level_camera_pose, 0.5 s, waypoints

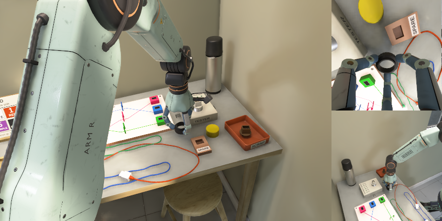R 0 495 552, 0 100 -1, -65 -1 -76, 44, tips 0 -29 146, 26 15 146, -26 17 146. Base. Camera 554, -7 60 79, 99 12 0
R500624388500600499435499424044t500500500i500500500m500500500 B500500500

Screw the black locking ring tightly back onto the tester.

R511611407499600499438499421029t500533483i461479474m539475472
